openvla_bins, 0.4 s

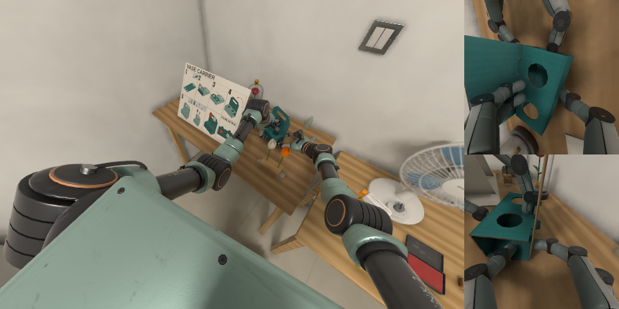R 285 -93 826, -34 -41 85, 86 -50 11, 51, tips 0 -50 146, 12 -6 136, -12 43 147. L 202 -125 819, 42 26 87, -69 71 12, 52, tips 0 36 146, 12 -33 147, -12 -33 147. Base. Head 29 54. Camera 638, 0 -59 -81

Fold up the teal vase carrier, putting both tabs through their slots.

128 128 128 128 128 128 116 128 128 128 128 128 128 128 128 128 131 127 128 128 128 128 76 128 128 127 128 128 128 128 128 128 128 128 128 128 128
